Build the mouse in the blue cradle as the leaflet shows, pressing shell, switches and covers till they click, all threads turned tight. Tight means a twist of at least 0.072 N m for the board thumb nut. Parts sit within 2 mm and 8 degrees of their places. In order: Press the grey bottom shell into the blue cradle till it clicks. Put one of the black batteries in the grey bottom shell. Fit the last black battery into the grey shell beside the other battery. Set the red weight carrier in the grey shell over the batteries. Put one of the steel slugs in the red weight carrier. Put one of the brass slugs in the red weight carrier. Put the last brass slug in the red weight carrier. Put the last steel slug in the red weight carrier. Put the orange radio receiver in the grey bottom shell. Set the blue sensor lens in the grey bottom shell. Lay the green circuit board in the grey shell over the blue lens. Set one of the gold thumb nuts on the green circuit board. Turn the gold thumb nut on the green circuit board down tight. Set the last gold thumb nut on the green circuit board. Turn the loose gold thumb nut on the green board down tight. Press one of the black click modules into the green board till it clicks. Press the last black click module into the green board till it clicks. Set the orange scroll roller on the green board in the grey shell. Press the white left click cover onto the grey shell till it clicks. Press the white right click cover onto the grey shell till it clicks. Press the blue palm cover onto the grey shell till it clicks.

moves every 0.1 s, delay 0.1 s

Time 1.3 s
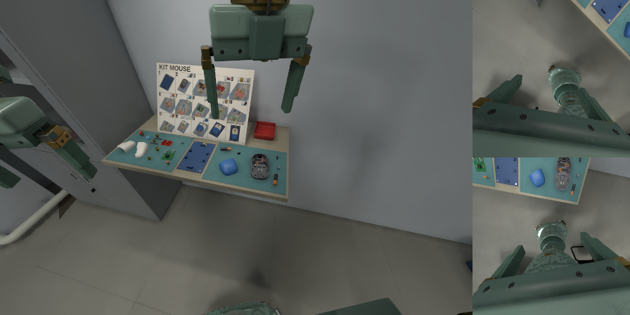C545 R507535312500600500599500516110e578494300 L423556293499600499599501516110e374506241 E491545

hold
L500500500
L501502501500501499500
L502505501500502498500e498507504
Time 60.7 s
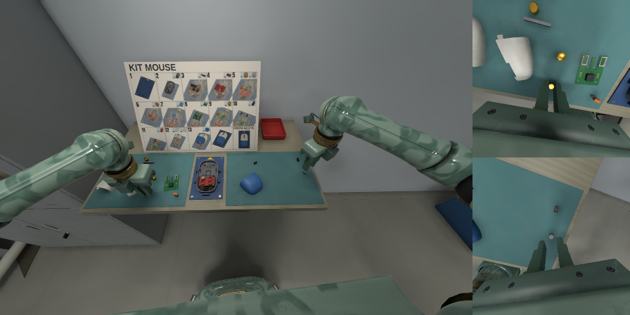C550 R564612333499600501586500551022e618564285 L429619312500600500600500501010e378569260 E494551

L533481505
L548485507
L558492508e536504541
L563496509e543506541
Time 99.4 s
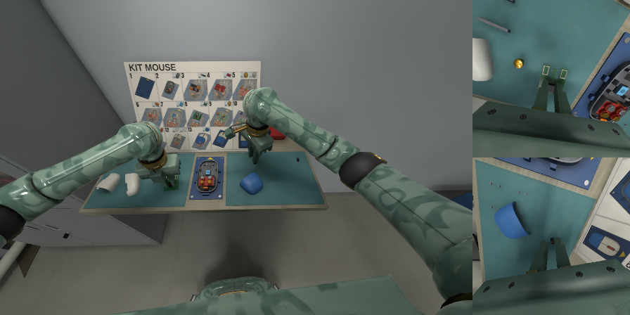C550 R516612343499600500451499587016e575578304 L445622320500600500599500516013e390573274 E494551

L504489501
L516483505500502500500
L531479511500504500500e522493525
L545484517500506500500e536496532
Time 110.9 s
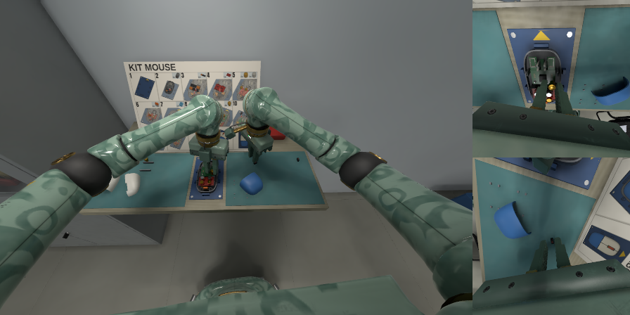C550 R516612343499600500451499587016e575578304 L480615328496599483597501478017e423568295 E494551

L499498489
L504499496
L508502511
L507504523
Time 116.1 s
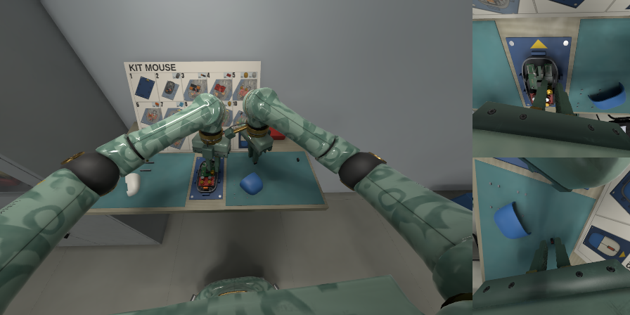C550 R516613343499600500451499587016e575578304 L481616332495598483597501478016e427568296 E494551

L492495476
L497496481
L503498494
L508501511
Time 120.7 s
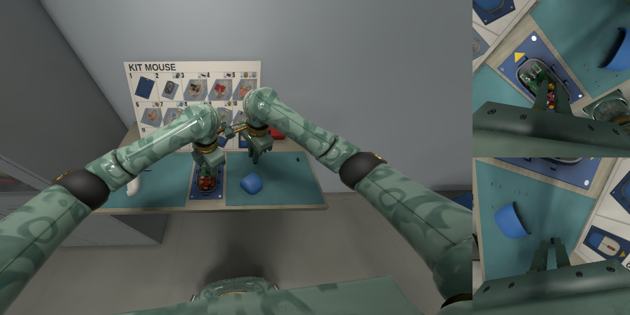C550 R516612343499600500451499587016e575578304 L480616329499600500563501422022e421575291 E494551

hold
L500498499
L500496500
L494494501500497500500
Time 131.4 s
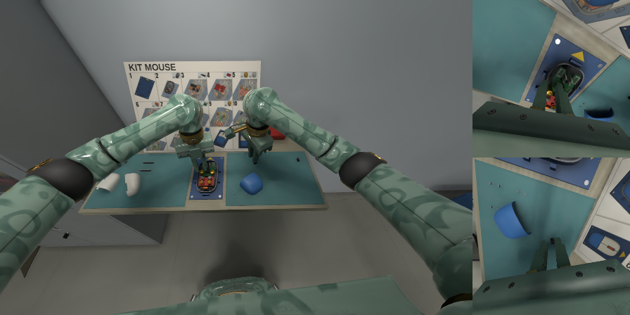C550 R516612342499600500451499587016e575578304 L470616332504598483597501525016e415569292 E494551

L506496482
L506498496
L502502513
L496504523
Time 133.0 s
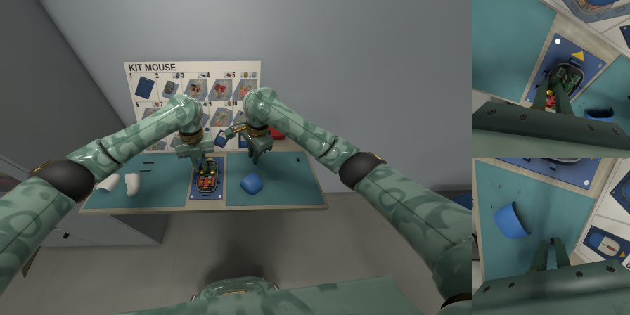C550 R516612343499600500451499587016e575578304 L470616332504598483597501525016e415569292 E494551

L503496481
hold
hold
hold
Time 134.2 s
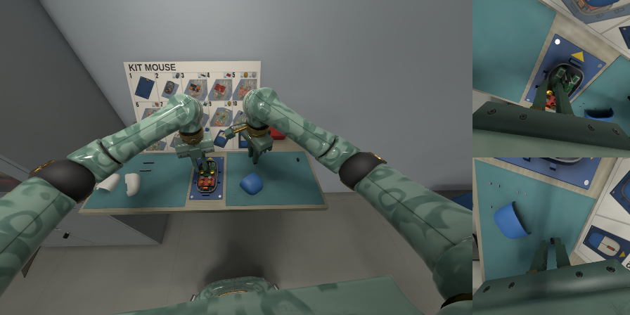C550 R516612343499600500451499587016e575578304 L470616331504599483597501525016e414569292 E494551

L506496481
L506498496
L502501513
L496504524
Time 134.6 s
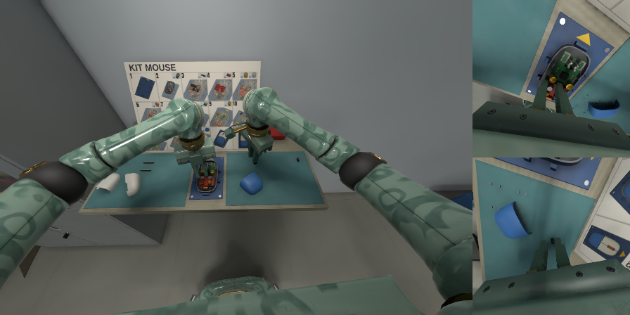C550 R516612343499600500451499587016e575578304 L473615327503599484597501525017e414569292 E494551

L494503517
L494501503e498504498
L499497486e491504495
L504495476e489500495
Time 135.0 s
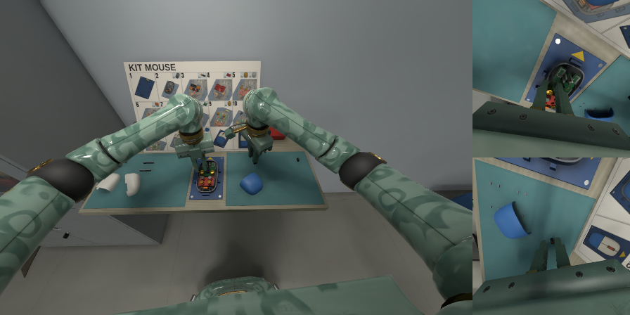C550 R516612343499600500451499587016e575578304 L470616331504599483597501525017e414570292 E494551

L506496482e495499498
L506498495
L502501513
L496504524
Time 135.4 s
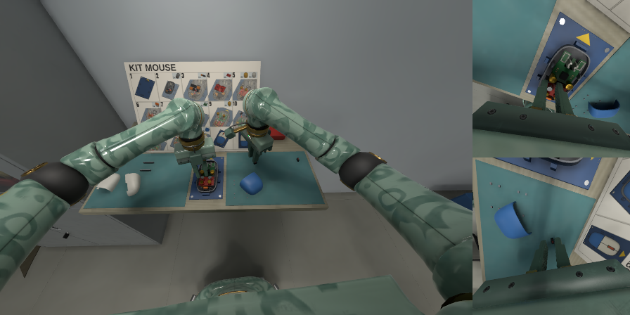C550 R516612343499600500451499587016e575578304 L473615326504599484597500525016e414570292 E494551

L494503517
L494501504
L498497486
L504495475
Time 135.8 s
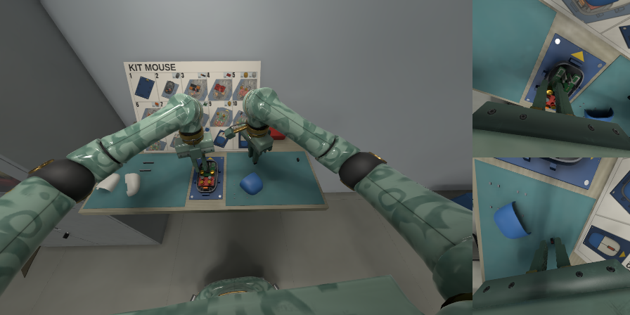C550 R516612343499600500451499587016e575578304 L470616332504598483597501525016e415569292 E494551

L507496481
L506498495
L502502513e511503504
L496504523e513504504
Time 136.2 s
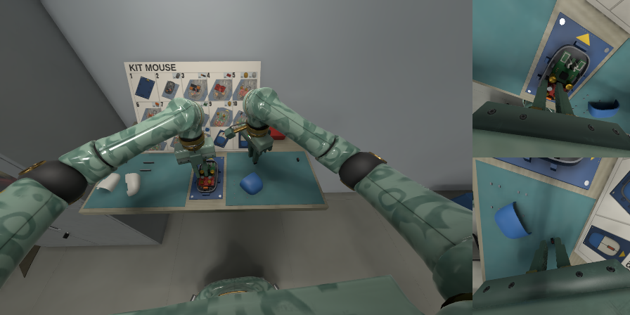C550 R516612343499600500451499587016e575578304 L473615327504599484597501525017e414569292 E494551

L494503518
L494501506
L498499493
L502497487501498501500
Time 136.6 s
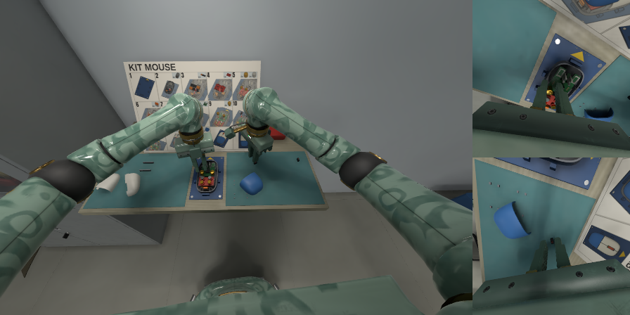C550 R516612343499600500451499587016e575577304 L470616332504598483597501525016e415570292 E494551

L502498491504488503500
L502499496508476505500
L501500499510471505500e493499497
L501500500510473504484
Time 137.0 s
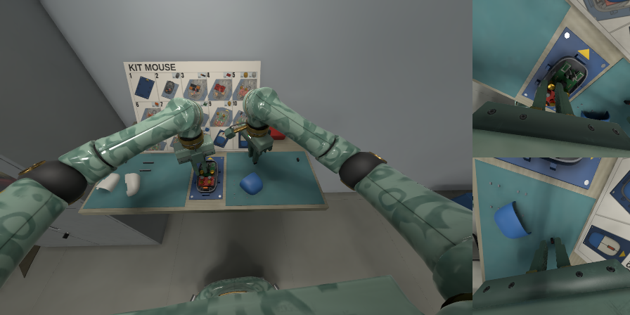C550 R516612343499600500451499587016e575578304 L471616329501600493588502548016e412569291 E494551

L501499500506483502500
hold
L500499499
L500499499500503500500
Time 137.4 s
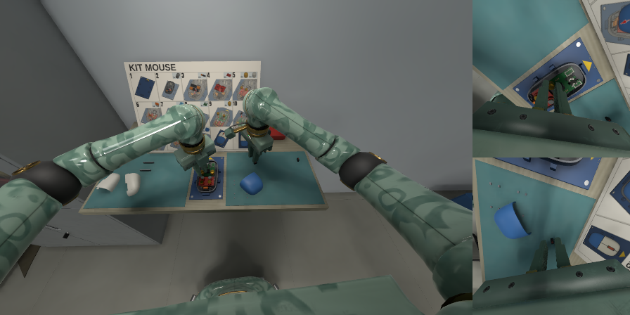C550 R516612343499600500451499587016e575578304 L471616329500600500576500565012e411568291 E494551

L500499499500518500500
L500499499500535500500
L500499499500548500500e504511497
L500499499500554500500
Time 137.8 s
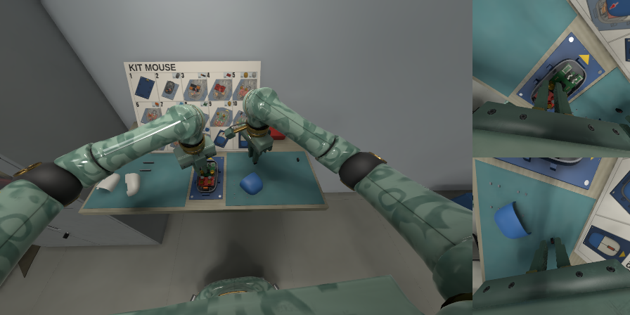C550 R516612343499600500451499587016e575578304 L471616329500600500594500534012e412571290 E494551

L500499499500550500500
L500500499500544500500e505510497
L500500500500526500500
L500500500500508500500
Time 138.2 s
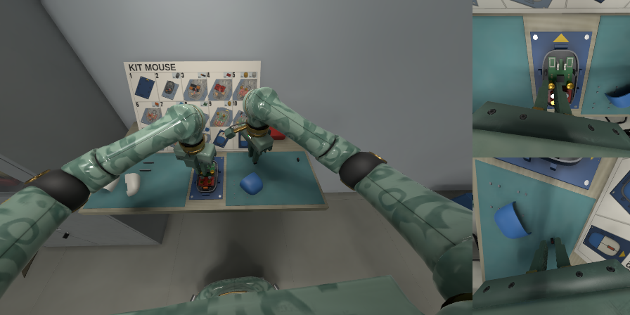C550 R516612343499600500451499587016e575578304 L471616329499600500594501467012e413574289 E494551

hold
hold
hold
L500500500500508500500
L500499500501514500500
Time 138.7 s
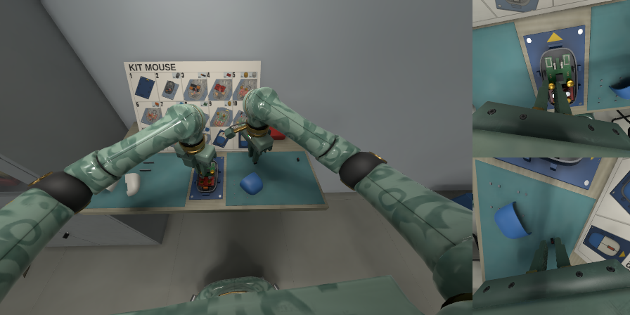C550 R516612343499600500451499587016e575578304 L471616329499600500593501463012e413575289 E494551

L500499500501510500500
L500499499500504500500
hold
hold
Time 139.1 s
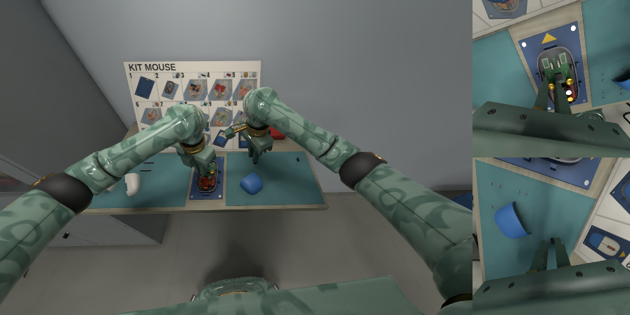C550 R516612343499600500451499587016e575577304 L471616329499600501588501452012e413575289 E494551

hold
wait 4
R500502499
R501506499
R501512500
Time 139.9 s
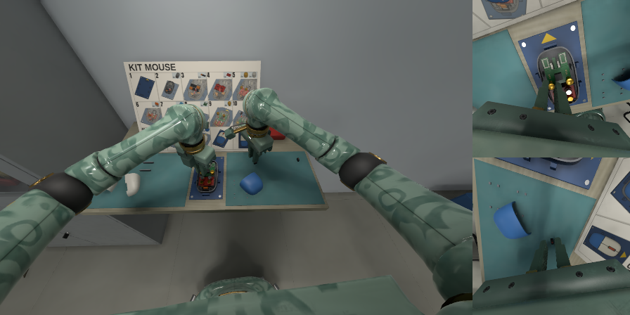C550 R517614343499600500451499587016e575578303 L471616329499600501588501452012e413575289 E494551

R501516500
R501515499
R501511499
R500506499e497507495
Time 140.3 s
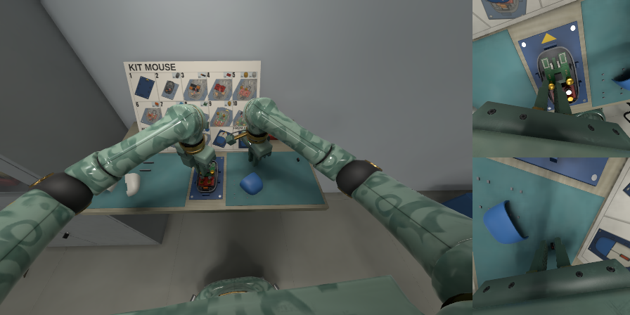C550 R517620343499600500451499587016e574582301 L471616329499600501588501452012e413575289 E494551

R500503499
hold
hold
R499499499500500500484 L500499499500501500510
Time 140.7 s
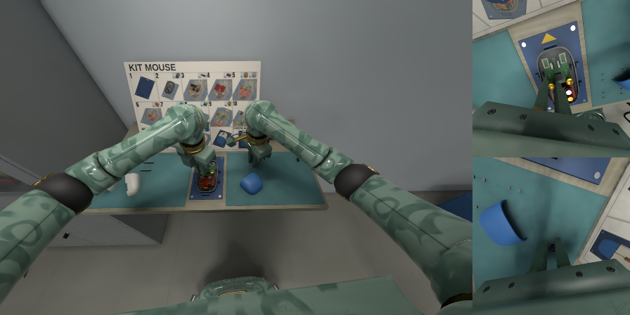C550 R517621343499600500451499587016e574584300 L471616329499600500588501452012e413575289 E494551

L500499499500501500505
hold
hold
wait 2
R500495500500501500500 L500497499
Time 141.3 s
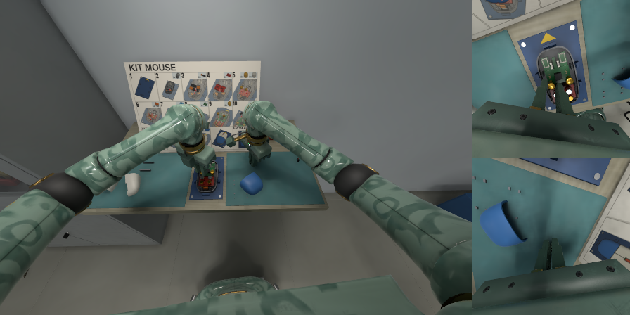C550 R517621343499600500451499587005e573584300 L471616329499600500587501451017e413575289 E494551

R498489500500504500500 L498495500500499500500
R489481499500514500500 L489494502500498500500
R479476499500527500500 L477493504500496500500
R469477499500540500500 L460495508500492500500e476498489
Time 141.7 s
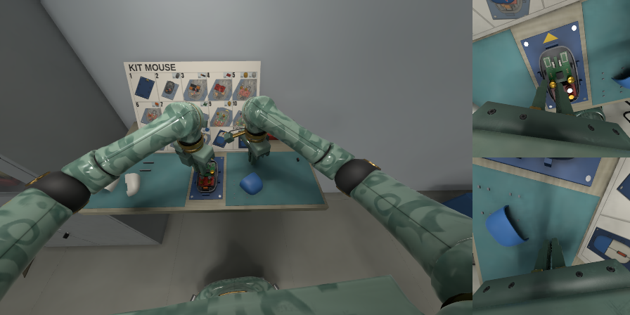C550 R515616343499600500460499592005e573580303 L469614329499600500588501452017e411574289 E494551

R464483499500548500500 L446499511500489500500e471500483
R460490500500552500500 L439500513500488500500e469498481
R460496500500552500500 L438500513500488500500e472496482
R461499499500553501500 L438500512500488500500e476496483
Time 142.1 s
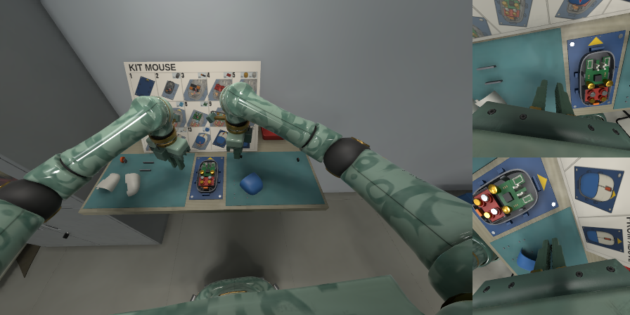C550 R497609343500600500537500593005e558568310 L445613335500600500595500468017e397572280 E494551

R461500499501553501500 L439499512500489500500e480495485
R460501499501552500500 L438499513500488501500e484495487
R462503499500550500500 L438500513500488501500
R469506500501541501500 L440500512500489501500
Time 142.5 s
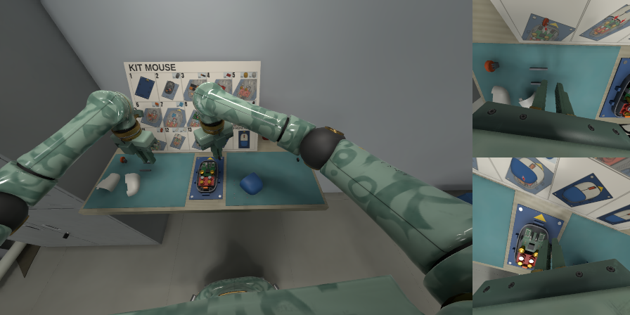C550 R480610342500600499592500539005e542562310 L417613341500600499599500486017e390570275 E494551

R478509500501530501500 L444499512501489501500
R488508499500517501500 L458499509501491500500
R496506499500506501500 L472499505500495500500
L487499503500498501500
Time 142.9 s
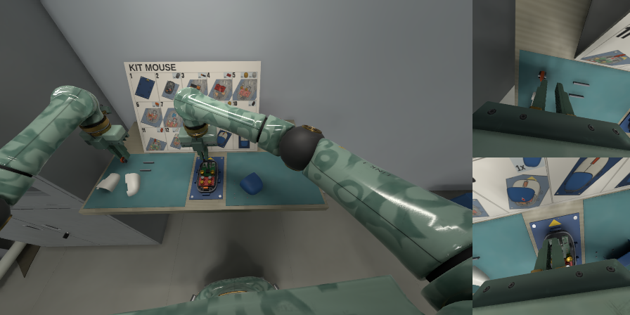C550 R471613342499600499600501501005e536562308 L396613345500600499600500500017e388567274 E494551

R500500500500500500500 L497499501
L500499500
hold
hold
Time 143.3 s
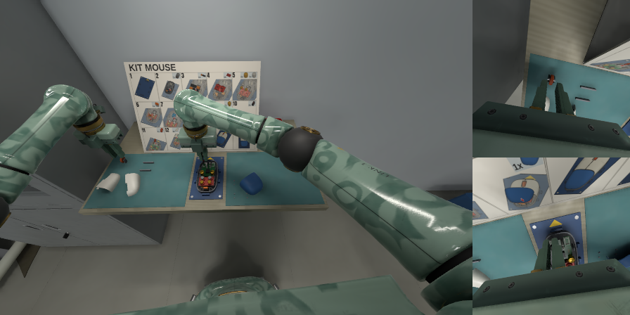C550 R471614342499600499600501501005e535562307 L393613346499600499600501501017e388567275 E494551

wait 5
L501500500
hold
hold
hold
R500501499
R500504499
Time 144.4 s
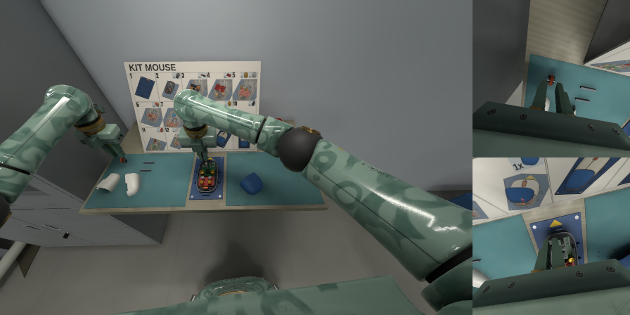C550 R471614342499600499600501501005e535562307 L393613346499600499600501501017e388567275 E494551

R500506499
R500507499
R500506499
R500504499
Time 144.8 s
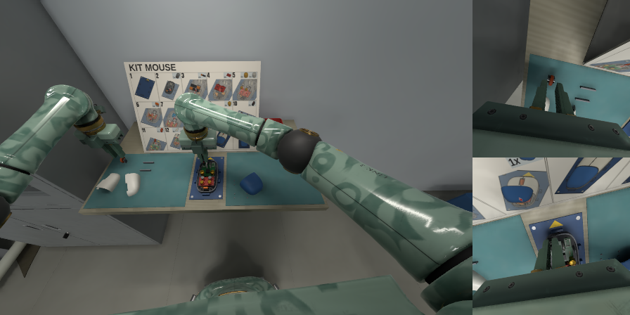C550 R471617342499600499600501501005e535563307 L393613346499600499600501501017e388567275 E494551

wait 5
R501502499
R501504499
R501507499
R500510499
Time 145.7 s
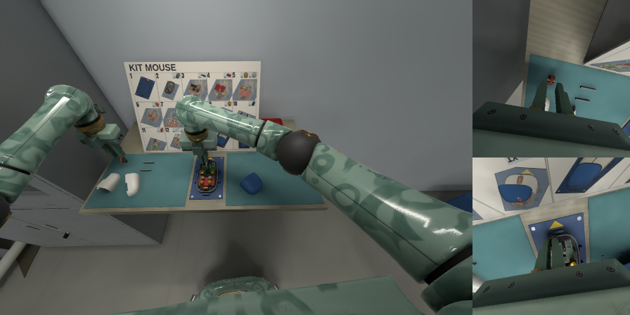C550 R471617342499600499600501501005e535564307 L393613346499600499600501501017e388567275 E494551

R500510499
R501511499
hold
L500500501
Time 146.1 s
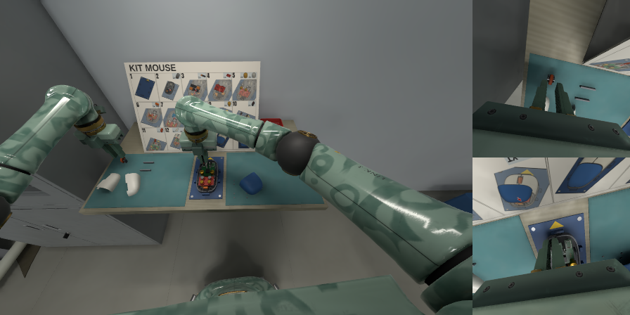C550 R471618343499600499600501501005e534564307 L393613346499600499600501501017e388567275 E494551

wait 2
R501507499
R501503499
R501500499
R500498499
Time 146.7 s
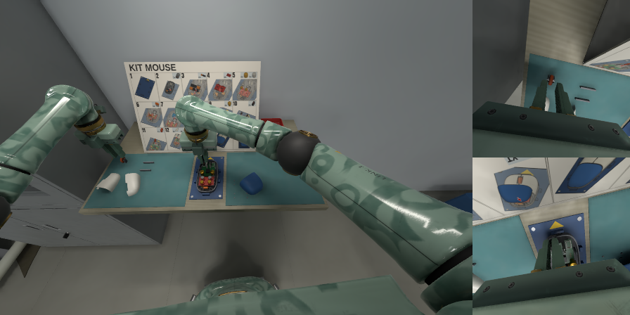C550 R471617342499600499600501501005e535564307 L393613346499600499600501501017e388567275 E494551

hold
hold
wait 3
R500497499500500500510
R500497499500500500507
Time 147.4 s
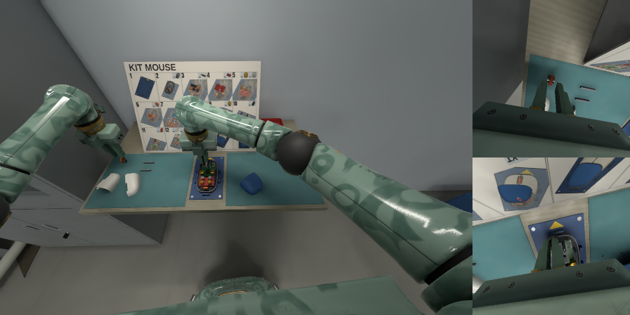C550 R471617342499600499600501501007e535564306 L393613346499600499600501501017e388567275 E494551

hold
R501500499
R501499499
R501495499
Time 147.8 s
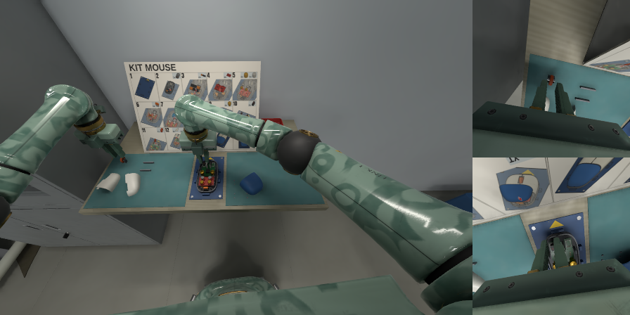C550 R471617342499600499600501501012e535564307 L393613346499600499600501501017e388567275 E494551

R504491500
R509489501
R523490502
R542495504500499500500
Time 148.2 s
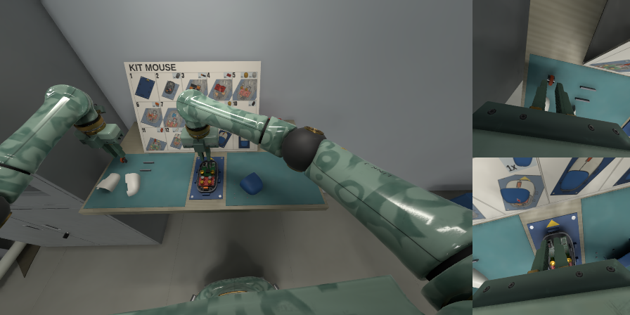C550 R476612343499600500600501501012e541563309 L394613346499600499600501501017e388567275 E494551

R556499505500499500504
R562500505e557510503
R564500505499499500500
R563500505
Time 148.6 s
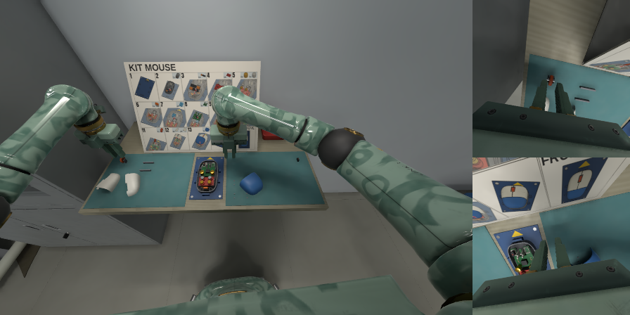C550 R502612345498600500600502503016e566566310 L393613346499600499600501501017e388567275 E494551

R563501505
R564501506
R564500506500499499500e547502485
R564500506e544502482
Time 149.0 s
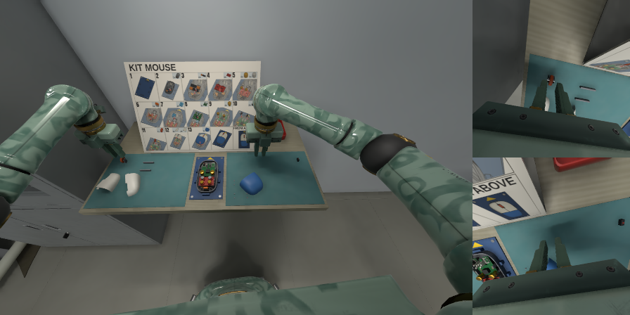C550 R529612348498600501600502503016e588567305 L393613346499600499600501501017e388567275 E494551

R564500505e541500480
R562500505
R551500504500499500500
R536500504
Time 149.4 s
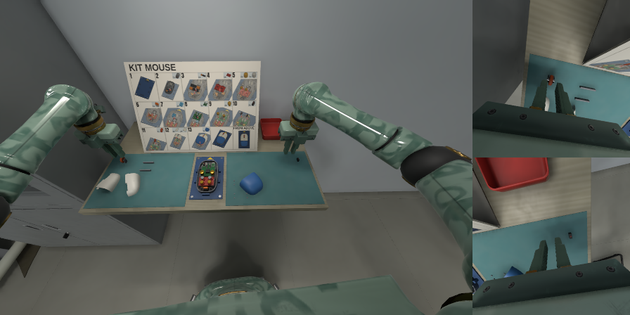C550 R555612350498600501600502505016e605566297 L393613346499600499600501501017e388567275 E494551

R521500502
R509499500
R502499500
hold
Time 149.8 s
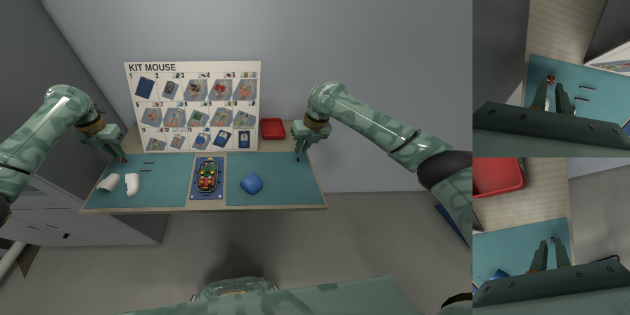C550 R561612351499600501600501505016e608566295 L393613346499600499600501501017e388567275 E494551

hold
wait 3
R500503499
R500507499
R500512499
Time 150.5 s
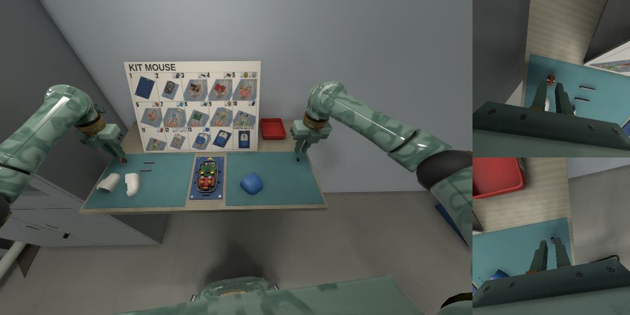C550 R561613351499600501600501505016e607567295 L393613346499600499600501501017e388567275 E494551

R500515499
R501514499
R500512499
R500507500
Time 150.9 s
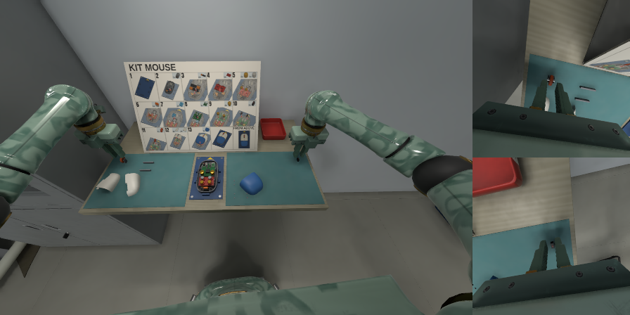C550 R561619351499600501600501505016e607570293 L393613346499600499600501501017e388567275 E494551

hold
hold
R500500499500500499484
hold
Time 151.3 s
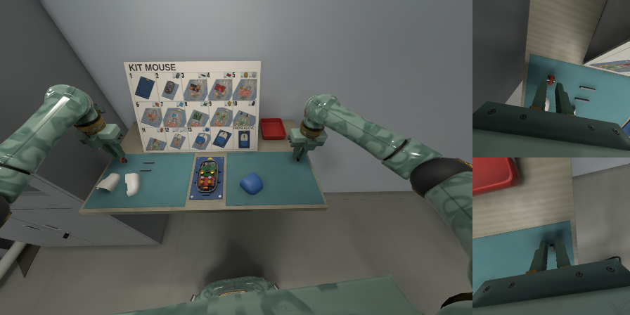C550 R561621351499600501600501505016e606570293 L393613346499600499600501501017e388567275 E494551

hold
hold
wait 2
R499495500
R496490499
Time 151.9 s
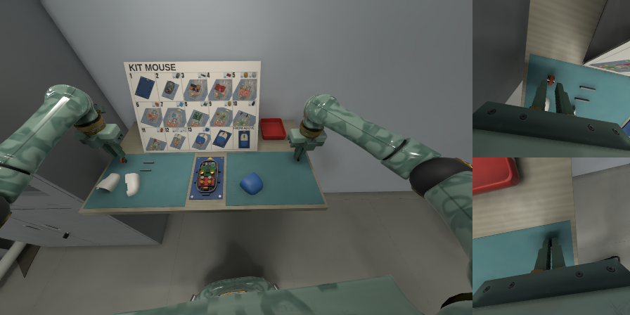C550 R561621351500600501600500505005e606570294 L393613346499600499600501501017e388567275 E494551

R483485497
R467482496
R452486495499501500500
R441492494e465501520
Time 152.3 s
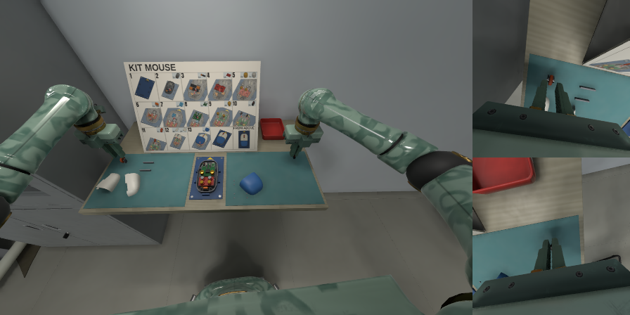C550 R551614350500600501600500504005e600567300 L393613346499600499600501501017e388567275 E494551

R438497493e459504519
R438499493500501501500e457503517
R438500493
R437500493501501500500
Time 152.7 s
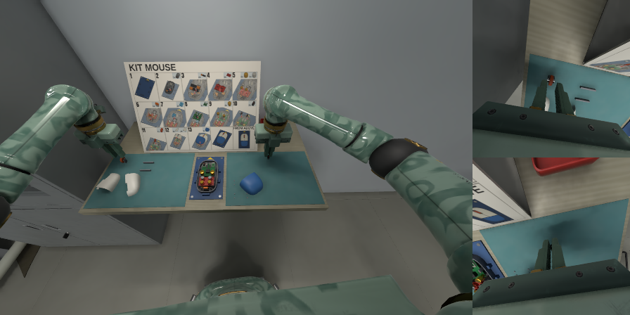C550 R524613347499600499600501503005e581568308 L393613346499600499600501501017e388567275 E494551

R436500493501501500500
R437499494
R439499494501501501500e445498501
R444499494e448498497
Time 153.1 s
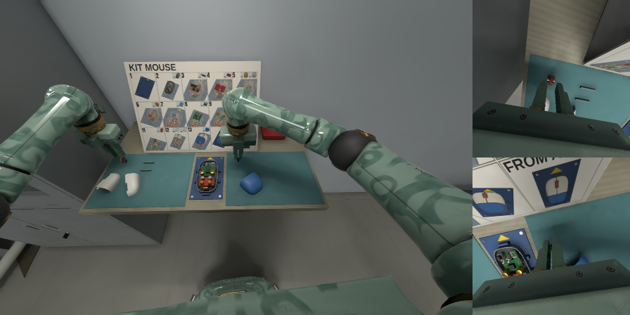C550 R499614344500600499600500502005e563566311 L393613346499600499600501501017e388567275 E494551

R460499495
R475499497
R489499499500501501500
hold
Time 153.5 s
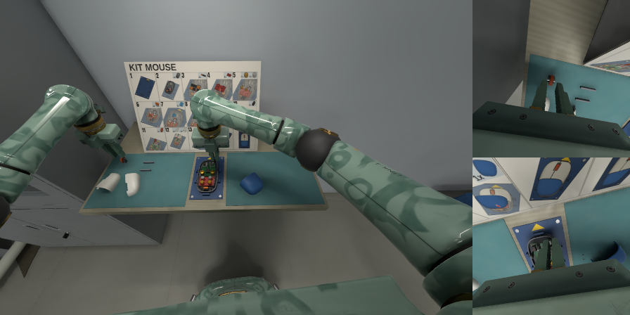C550 R480613342500600500600500501005e545565309 L394613346499600499600501501017e388567275 E494551

hold
hold
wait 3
R500502499 L500502500
R499504499 L500505500
